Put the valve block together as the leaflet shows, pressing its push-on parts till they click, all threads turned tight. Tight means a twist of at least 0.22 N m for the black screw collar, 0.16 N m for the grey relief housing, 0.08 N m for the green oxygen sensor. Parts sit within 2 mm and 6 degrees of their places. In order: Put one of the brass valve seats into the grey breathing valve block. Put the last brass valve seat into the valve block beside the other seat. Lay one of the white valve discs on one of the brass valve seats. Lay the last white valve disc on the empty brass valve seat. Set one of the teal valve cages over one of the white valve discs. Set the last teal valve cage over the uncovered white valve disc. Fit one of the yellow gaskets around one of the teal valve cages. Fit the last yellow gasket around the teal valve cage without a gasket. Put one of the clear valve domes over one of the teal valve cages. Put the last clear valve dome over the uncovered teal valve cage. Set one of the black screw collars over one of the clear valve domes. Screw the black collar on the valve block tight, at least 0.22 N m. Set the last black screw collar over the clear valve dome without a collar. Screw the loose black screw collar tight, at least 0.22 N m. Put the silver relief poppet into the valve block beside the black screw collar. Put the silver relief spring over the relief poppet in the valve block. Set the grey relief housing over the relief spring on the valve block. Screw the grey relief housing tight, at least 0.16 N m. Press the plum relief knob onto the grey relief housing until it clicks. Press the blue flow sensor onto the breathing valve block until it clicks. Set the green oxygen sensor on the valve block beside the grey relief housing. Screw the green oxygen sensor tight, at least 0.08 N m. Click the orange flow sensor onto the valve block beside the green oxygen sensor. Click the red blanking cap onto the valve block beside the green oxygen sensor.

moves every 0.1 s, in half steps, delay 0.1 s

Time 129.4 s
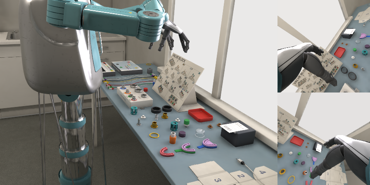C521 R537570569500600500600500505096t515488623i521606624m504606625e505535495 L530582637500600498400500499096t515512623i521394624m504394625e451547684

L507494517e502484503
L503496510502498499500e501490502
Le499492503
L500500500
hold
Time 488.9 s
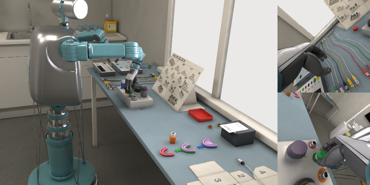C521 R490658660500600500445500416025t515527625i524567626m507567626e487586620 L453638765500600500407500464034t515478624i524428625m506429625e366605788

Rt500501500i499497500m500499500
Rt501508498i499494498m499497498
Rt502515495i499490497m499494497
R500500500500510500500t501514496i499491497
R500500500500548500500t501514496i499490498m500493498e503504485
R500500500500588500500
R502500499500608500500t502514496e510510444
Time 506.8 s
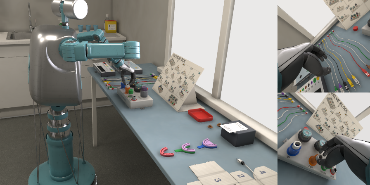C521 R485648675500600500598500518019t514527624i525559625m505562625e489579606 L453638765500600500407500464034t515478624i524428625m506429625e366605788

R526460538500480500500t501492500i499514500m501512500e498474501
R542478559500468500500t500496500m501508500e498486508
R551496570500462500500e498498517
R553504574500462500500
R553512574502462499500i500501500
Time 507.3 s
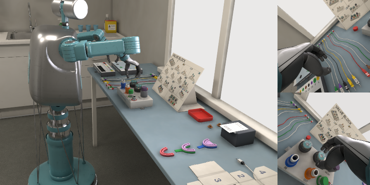C521 R494642688500600499591500540043t515518624i524575625m506576625e488576609 L453638765500600500407500464034t515478624i524428625m506429625e366604788

R554514575502462499500
R553516574502460499500
R553516574502460499500
R552520572502462499500e491522553
R550530568500462500500
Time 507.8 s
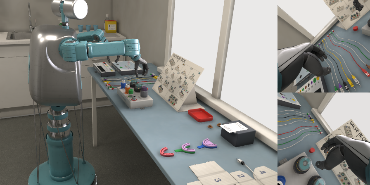C521 R508645707500600499572500569044t515518624i524576625m506576625e487582620 L453638765500600500407500464034t515478624i524428625m506429625e366605788

R540546555502462499500
R529560539502464499500
R516560521502472499500
R505548509502480499500
R500528500
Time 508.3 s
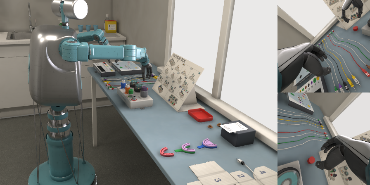C521 R516657718500600500549500587044t515518624i524576625m506576625e484593629 L453638765500600500407500464034t515478624i524428625m506429625e366605788

R499510498500496500500
hold
hold
hold
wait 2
R498518501
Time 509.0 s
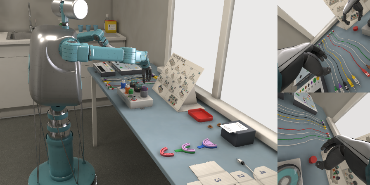C521 R516659718500600500546500589044t515518624i524576625m506576625e484594629 L453638765500600500407500464034t515478624i524428625m506429625e366605788

R498534501501500502500
R498546501
R499546503
R498544501
R500536500e492514511
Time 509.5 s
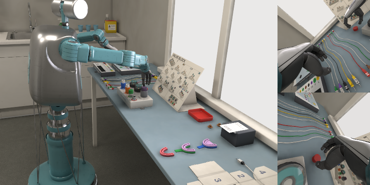C521 R515669718499600500546500589044t515518624i524576625m506576625e482601631 L453639765500600500407500464034t515478624i524428625m506429625e366605788

R500526500
R500520500
hold
hold
R500500500
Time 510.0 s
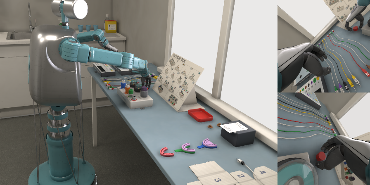C521 R515674718500600500546500589044t515518624i524576625m506576625e480602632 L453638765500600500407500464034t515478624i524428625m506429625e366605788

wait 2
Rt500505500i500496500m500495500
hold
Ri500496500
Rt500503500i500496500m500495500
Rt500503500i500496500
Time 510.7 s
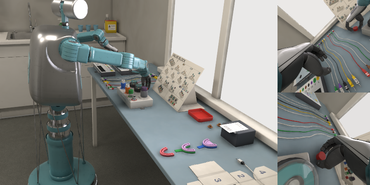C521 R515674718500600500546500589035t515522624i524572625m506571625e480603632 L453638765500600500407500464034t515478624i524428625m506429625e366605788

Ri500496500m500495500
Rt500503500i500496500m500495500
Rt500503500i500496500m500495500
Rt500499500i500496500m501500500
Ri500496500m500501500
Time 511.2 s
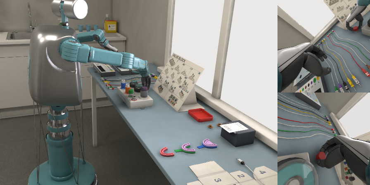C521 R515674718500600500546500589026t515525624i524566625m506565626e481602632 L453638765500600500407500464034t515478624i524428625m506429625e366605788

Ri500496500
Rt500501500i499500500m500499500
Rt501508499i499499500m500496499
Rt501511498i499498499m500495498
Rt501509498
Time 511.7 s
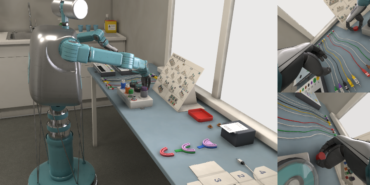C521 R515674718500600500546500589025t515525624i524564625m507565625e481602632 L453638765500600500407500464034t515478624i524428625m506429625e366605788

Rt500509498i499495498m500495498
Rt500511498i499494498m500494498
Rt500512497
Ri499494499m499493498
R500498500
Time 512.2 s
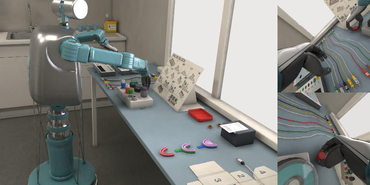C521 R515674718500600500546500589023t515526624i523563625m507565625e480602632 L453638765500600500407500464034t515478624i524428625m506429625e366605788

R500488500
R500472500
R500454500
R500436500
R500414496500502500500
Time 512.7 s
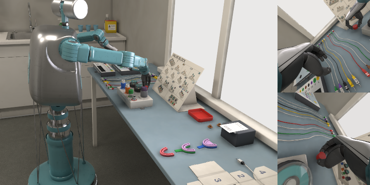C521 R515667718500600500546500589023t515526624i523563625m506564625e483597630 L453638765500600500407500464034t515478624i524428625m506429625e366605788

R497402486500504500500e520436470
R488406463500508500500e523430448
R482424435498512501500t501513497i500493498
R475452411499514503500t501515496m500492497
R472476397499514503500t501517495i499492497m500491496
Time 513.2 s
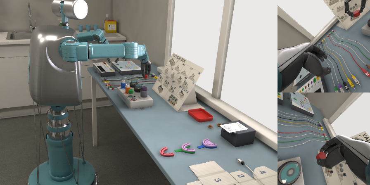C521 R513645708500600500552500585023t515526624i524563625m506564625e488582614 L453639765500600500407500464034t515478624i524428625m506429625e366605788

R469492391498514501500t501518495i498491497
R468496390498514501500e498482394
R468498390498514501500e491486397
R468498390498516501500e483490397
R468498390499516503500
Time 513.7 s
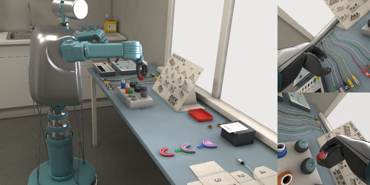C521 R504643680500600500563500578022t515526624i524562625m506564625e487578587 L453638765500600500407500464034t515478624i524428625m506429625e365604788

R471498390499514503500
R470502389498514501500
R470510393498514501500
R474532413498514501500
R482552439498512501500
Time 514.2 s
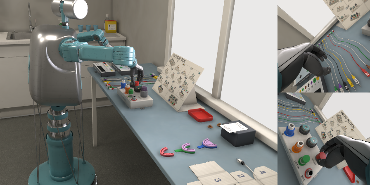C521 R496643653500600501572500569021t515527624i523561625m506564625e477581562 L453639765500600500407500464034t515478624i524428625m506429625e365604788

R491556468498508501500t501514496i500496498m500492497e489522481
R498546488498506501500t501511497i500498499m500493497e500516500
R499526498m500493498e504512507
R500510500500502500500e502504503
hold
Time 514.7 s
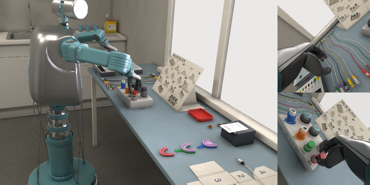C521 R494654647499600500576501564021t515527624i524561624m506565625e476586560 L453638765500600500407500464034t515478624i524428625m506429625e366605788

hold
hold
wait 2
R496500505493500492500t501519495i499493498m499488495
R493502508487500485500t502527490i498489496m499484493
R493506508489500488500t502528490m499483493
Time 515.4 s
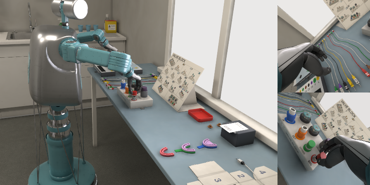C521 R494654647503600497577500564020t515528624i524561624m506565625e478586563 L453638765500600500407500464034t515478624i524428625m506429625e366605788

R497510504t502528490i498488496m499482492
R500516500
R499522498
R500524500
R500522500
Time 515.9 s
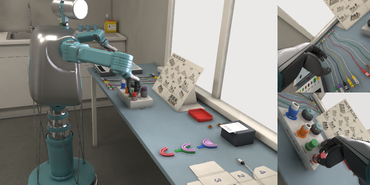C521 R494658648507600493577499564019t515528624i524559624m504564625e479588565 L453638765500600500407500464034t515478624i524428625m506429625e366605788

R499522498t502530488i497488496m501482492
R500520500t502534485i497486495m501480490
R500518500t503538483i497484494m500478489
R499520498t504539481i497483493m499477488
R501526497500500500500i497484493
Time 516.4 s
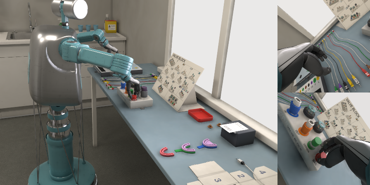C521 R494662648507600494577499564018t514529624i524558624m504564625e479590566 L453638765500600500407500464034t515478624i524428625m506429625e366605788

R503528496t505539481i497486494
R505526493t506539481i497487494m505479491
R505524493
hold
hold
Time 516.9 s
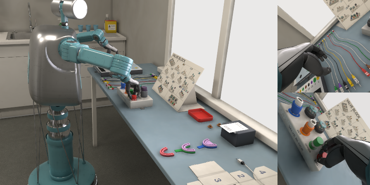C521 R493663649508600494576498565014t515530623i523553622m509565625e479591566 L453639765500600500407500464034t515478624i524428625m506429625e366605788

hold
R505512493
R505506493
R508498493e500490500
R508492493
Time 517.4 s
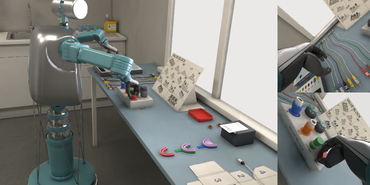C521 R493663648507600494576499565014t515531623i523554623m510565626e479591566 L453639765500600500407500464034t515478624i524428625m506429625e366605788

hold
R506494494
hold
Ri497487494m495476488
hold
Rt502520493i498493497m496487495
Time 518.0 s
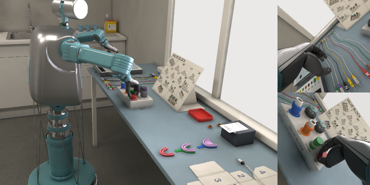C521 R493662648507600494576499565014t516531623i524555623m512566626e479590566 L453638765500600500407500464034t515478624i524428625m506429625e366605788

R507492496t499500500i499500500m498500500
Rt500499500i500501500m499501500
R506492494t500499500i500501500m499502500
R506486494t500499499i500501499
R507476496t500498499i499502499m500502499
R510462490500504500500t499492500i499510500m499506499
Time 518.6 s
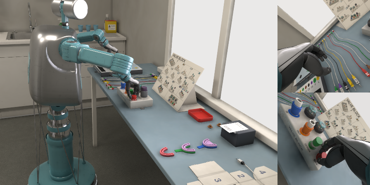C521 R493661648507600494576499565022t516528623i525560624m511569627e479589565 L453638765500600500407500464034t515478624i524428625m506429625e366605788

R515446478503508501500t499486501i500518501m499511498
R520434461504514503500t499482501i499524501m497514499
R528424448504520503500t500482501i500521501m497515500
R535418437505524504500t500483500i499517500m497516500
R536418429505524504500t500487500i500513500m498513500
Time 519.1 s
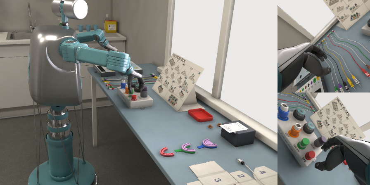C521 R499645639505600496583499555064t515507624i524586625m508586626e471582553 L453639765500600500407500464034t515478624i524428625m506429625e366605788

R536420429505524504500i500508500
R535426435505522504500
R529438449505518504500
R521454460504514503500
R514472476501510502500
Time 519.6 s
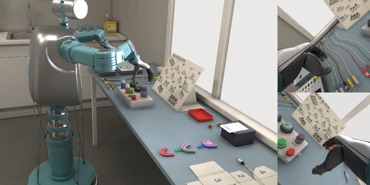C521 R507626623500600500592500538085t515497624i524597625m506597625e460579543 L453638765500600500407500464034t515478624i524428625m506429625e365605788

R506488490
R502498499
hold
hold
hold
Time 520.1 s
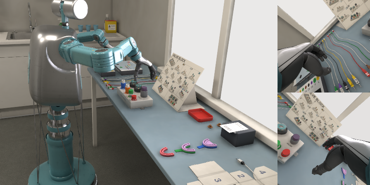C521 R508624621500600500594500535085t515497624i524597625m506597625e459579543 L453638765500600500407500464034t515478624i524428625m506429625e366605788

hold
hold
hold
hold
hold
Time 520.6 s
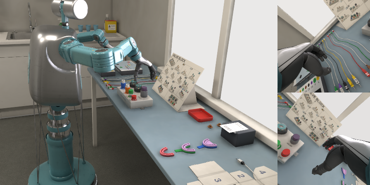C521 R508624621500600500594500535085t515497624i524597625m506597625e459579543 L453638765500600500407500464034t515478624i524428625m506429625e366605788

done
